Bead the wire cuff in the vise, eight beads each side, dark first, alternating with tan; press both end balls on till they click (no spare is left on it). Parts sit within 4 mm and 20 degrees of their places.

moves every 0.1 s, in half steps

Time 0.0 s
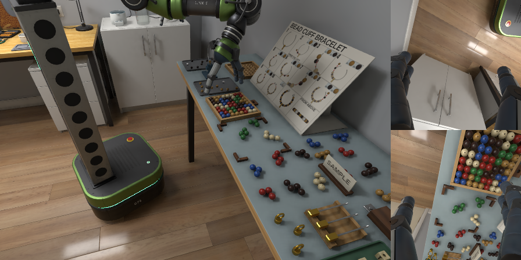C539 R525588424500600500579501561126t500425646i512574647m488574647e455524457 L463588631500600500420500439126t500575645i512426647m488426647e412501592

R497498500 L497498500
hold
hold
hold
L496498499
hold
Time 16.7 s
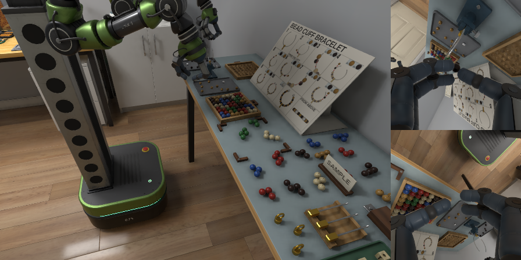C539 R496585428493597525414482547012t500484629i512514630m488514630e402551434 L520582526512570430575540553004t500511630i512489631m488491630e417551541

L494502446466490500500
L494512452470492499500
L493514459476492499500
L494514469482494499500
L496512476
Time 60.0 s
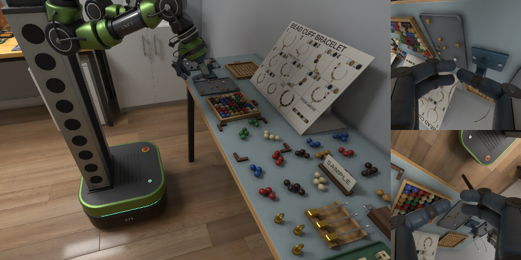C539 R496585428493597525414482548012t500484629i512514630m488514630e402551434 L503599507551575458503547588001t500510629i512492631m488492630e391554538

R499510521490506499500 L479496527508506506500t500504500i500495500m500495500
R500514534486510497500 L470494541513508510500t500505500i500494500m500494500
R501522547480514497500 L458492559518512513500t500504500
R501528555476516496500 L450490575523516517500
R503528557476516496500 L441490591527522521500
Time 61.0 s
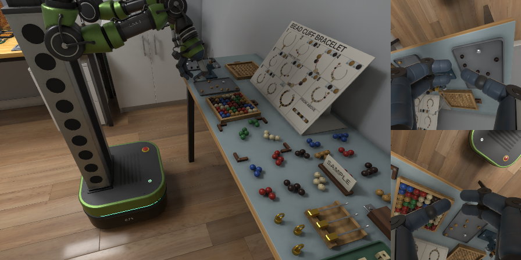C539 R498593443500600501423499563012t500484629i512514630m488514630e404551423 L481596540521595477518519596012t500515629i512486631m488486630e382553537

R499504510 L429490602533522524500
L436492592530522521500
L445492581527518518500
L450494569523516517500
L460494557518512513500
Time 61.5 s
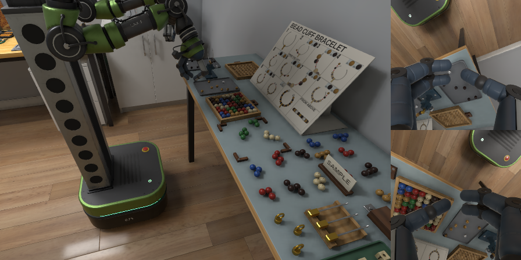C539 R498594444500600500423500564012t500484629i512514630m488514630e405552423 L469594558505600494530505595012t500515629i512486631m488486630e376552535

L469496545516510510500
L477496531511508508500
L484498521
L492498511
hold
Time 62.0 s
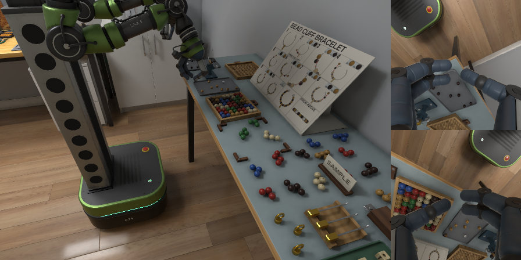C539 R498594444500600500423500564012t500484629i512514630m488514630e405552423 L465594564500600499534501594012t500515629i512486631m488486630e375552534

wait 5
L499498499
hold
hold
B497499500
B487498500
B473495500
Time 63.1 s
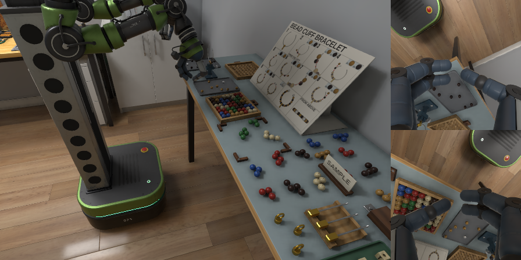C539 R496594443499600500423500564012t500484629i512514630m488514630e404552422 L463594563500600499534501594012t500515629i512486631m488486630e373552533

B459492500
B449490500
B441489500
B437488500
B438488500
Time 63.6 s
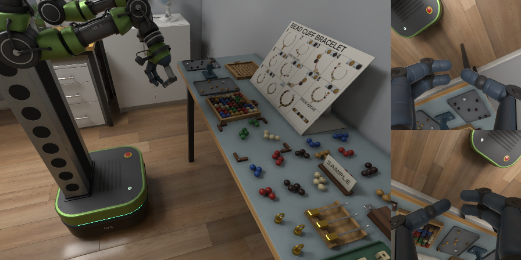C539 R468593429500600500423500564012t500484629i512514630m488514630e379551410 L435593549500600500534500594012t500515629i512486631m488486630e348551521

B443489499
L504502501 B450491499
B460493500
B474495500
B488497500
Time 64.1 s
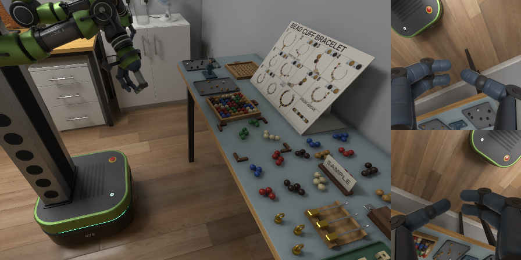C539 R448593420501600500423500564012t500484629i512514630m488514630e358552399 L416593539501600500534500594012t500515629i512486631m488486630e327552510

hold
hold
hold
hold
hold
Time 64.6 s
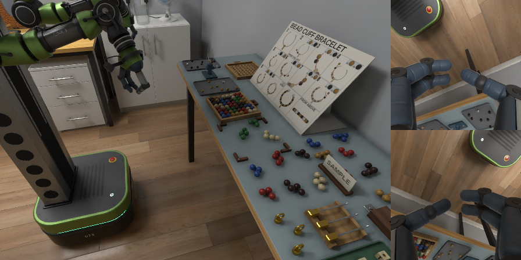C539 R450594420500600500423500564012t500484629i512514630m488514630e357552399 L417594540500600499534501594012t500515629i512486631m488486630e327552510

hold
R499502499 L499502499
R501510501e501510501 L501510501e501510501
R501518501e500520500 L501518501e500520500
R500528500e500530500 L500528500e500530500
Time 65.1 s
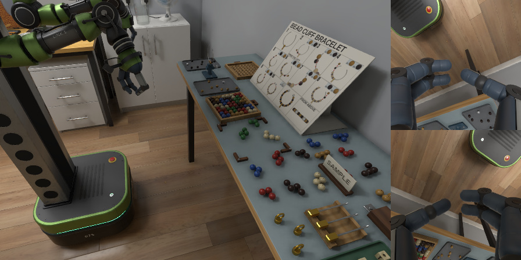C539 R449596420500600500423500564012t500484629i512514630m488514630e357553399 L417596540500600499534501594012t500515629i512486631m488486630e327553510

R499536499e500540500 L499536499e500540500
R499544499e500548500 L499544499e500548500
R497554500e500554500 L497554500e500554500
R497562500e499556499 L497562500e499556499
R499568501e499556499 L497568500e497556500
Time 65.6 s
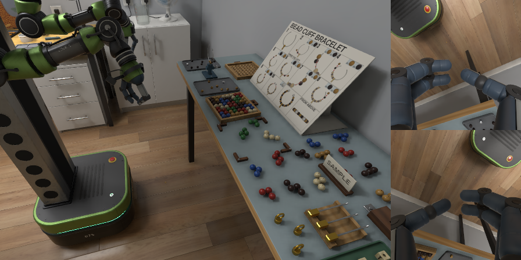C539 R449606420500600500423500564012t500484629i512514630m488514630e357562399 L417606540500600499534501594012t500515629i512486631m488486630e327562510

R499564499e499556499 L499564499e499556499
R499560499e500556500 L500560500e500556500
R499556499e500556500 L500556500e500556500
R499556499e500556500 L500556500e500556500
R499556501e500556500 L499556499e500556500
